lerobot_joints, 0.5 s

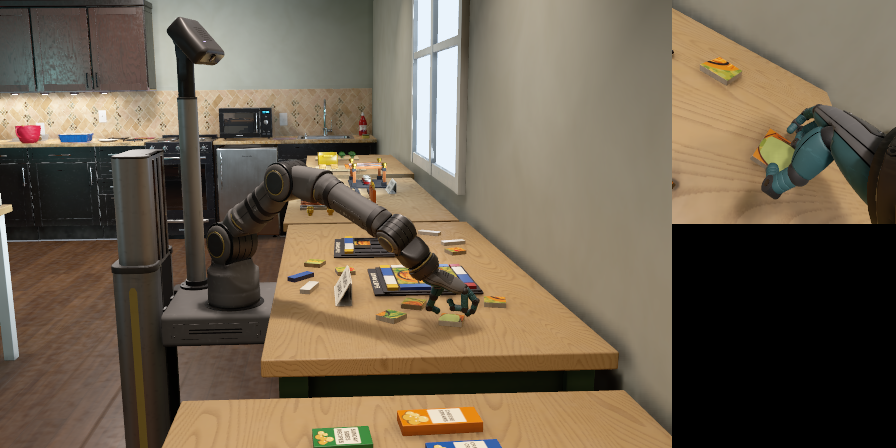R joints 43 43 0 69 37 42 -40, 548 -327 17, 9 23 -97, 93 -36 0, 33, tips 13 8 92, 13 71 93, 5 37 62. Torso joints 452. Base. Camera 256 -1680 476, 4 98 -19, 100 -4 -1
{"j1.pos": 43.3, "j2.pos": 43.1, "j3.pos": 0.5, "j4.pos": 68.8, "j5.pos": 36.8, "j6.pos": 42.3, "j7.pos": -39.5, "grip.pos": 41, "thumb_x.pos": 12.6, "thumb_y.pos": 7.9, "thumb_z.pos": 92.1, "index_x.pos": 12.7, "index_y.pos": 70.5, "index_z.pos": 92.7, "middle_x.pos": 5.0, "middle_y.pos": 36.5, "middle_z.pos": 62.3, "t1.pos": 452.0, "forward.pos": 0.0, "left.pos": 0.0, "turn_left.pos": 0.0}

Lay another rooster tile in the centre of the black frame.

{"j1.pos": 43.1, "j2.pos": 43.0, "j3.pos": 0.5, "j4.pos": 69.0, "j5.pos": 36.8, "j6.pos": 42.2, "j7.pos": -39.4, "grip.pos": 41, "thumb_x.pos": 12.7, "thumb_y.pos": 7.8, "thumb_z.pos": 92.2, "index_x.pos": 12.8, "index_y.pos": 71.1, "index_z.pos": 93.1, "middle_x.pos": 5.0, "middle_y.pos": 36.8, "middle_z.pos": 62.0, "t1.pos": 452.0, "forward.pos": 0.0, "left.pos": 0.0, "turn_left.pos": 0.0}
